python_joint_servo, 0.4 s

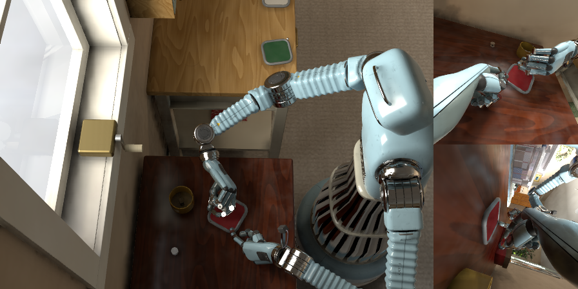R joints 66 19 -48 50 -55 71 22, 564 147 814, 51 71 -48, -82 57 -2, 0, tips 17 71 127, 17 104 128, 7 67 77, -9 63 66, -21 61 58. L joints -2 61 0 124 71 -54 64, 436 209 809, -21 -79 -58, -88 -9 46, 0, tips 34 -119 85, 32 -166 127, 6 -63 69, -9 -58 63, -21 -58 57. Torso joints 311. Camera 496 673 2424, 4 -43 -90, -100 -4 -3
right.servo_j([1.148, 0.340, -0.833, 0.868, -0.968, 1.232, 0.387])
right.gripper.move(0.000)
right.move_thumb(0.017, 0.071, 0.127)
right.move_index(0.017, 0.104, 0.128)
right.move_middle(0.007, 0.067, 0.077)
right.move_ring(-0.009, 0.063, 0.066)
right.move_little(-0.021, 0.061, 0.058)
left.servo_j([-0.035, 1.065, 0.008, 2.171, 1.235, -0.951, 1.123])
left.gripper.move(0.000)
left.move_thumb(0.034, -0.119, 0.085)
left.move_index(0.032, -0.166, 0.127)
left.move_middle(0.006, -0.063, 0.069)
left.move_ring(-0.009, -0.058, 0.063)
left.move_little(-0.021, -0.058, 0.057)
torso.move(0.311)

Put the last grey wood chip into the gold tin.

right.servo_j([1.145, 0.460, -0.850, 1.062, -1.034, 0.964, 0.698])
right.move_thumb(0.016, 0.074, 0.126)
right.move_index(0.017, 0.100, 0.127)
right.move_middle(0.007, 0.068, 0.075)
right.move_ring(-0.010, 0.064, 0.066)
right.move_little(-0.020, 0.061, 0.058)
left.servo_j([-0.025, 1.068, 0.000, 2.166, 1.238, -0.964, 1.131])
left.move_thumb(0.035, -0.119, 0.085)
left.move_index(0.029, -0.167, 0.127)
